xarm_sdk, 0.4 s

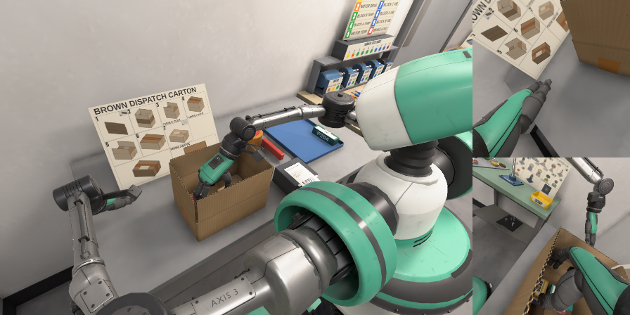R 380 227 119, -14 1 -99, 2 100 1, 58, tips 15 10 125, 24 83 125, 6 83 125, -10 39 65, -22 40 58. L 461 499 83, -21 10 -97, -90 37 23, 30, tips 55 -104 74, 27 -144 97, 5 -153 102, -17 -145 97, -39 -123 85. Base. Camera -10 469 692, 59 -46 -66, -56 -82 7
right.set_servo_cartesian([379.8, 227.2, 118.8, 179.7, -8.2, 179.0])
right.set_gripper_position(512)
right.move_thumb(15.1, 10.1, 124.5)
right.move_index(23.7, 82.9, 125.4)
right.move_middle(6.4, 82.9, 125.1)
right.move_ring(-9.8, 39.4, 64.5)
right.move_little(-21.9, 39.8, 58.3)
left.set_servo_cartesian([461.0, 498.7, 82.8, 166.5, 0.7, -112.7])
left.set_gripper_position(264)
left.move_thumb(55.2, -103.7, 74.3)
left.move_index(26.8, -143.7, 96.5)
left.move_middle(4.5, -153.3, 102.3)
left.move_ring(-17.4, -145.1, 97.1)
left.move_little(-39.5, -123.0, 84.9)
base.move(0.0, 0.0, 0.0)

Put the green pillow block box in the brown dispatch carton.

right.set_servo_cartesian([384.7, 202.0, 233.7, 179.8, -8.3, 179.0])
right.set_gripper_position(437)
right.move_thumb(15.1, 15.1, 124.5)
right.move_index(23.7, 77.9, 125.4)
right.move_middle(6.4, 78.0, 125.1)
right.move_ring(-9.8, 40.4, 65.5)
right.move_little(-21.0, 39.0, 59.4)
left.set_servo_cartesian([461.0, 498.6, 82.8, 166.5, 0.7, -112.7])
left.move_thumb(54.9, -103.5, 74.8)
left.move_index(26.8, -142.8, 97.4)
left.move_ring(-17.4, -145.5, 96.8)
left.move_little(-39.9, -122.8, 85.3)
base.move(0.1, -0.2, 0.0)
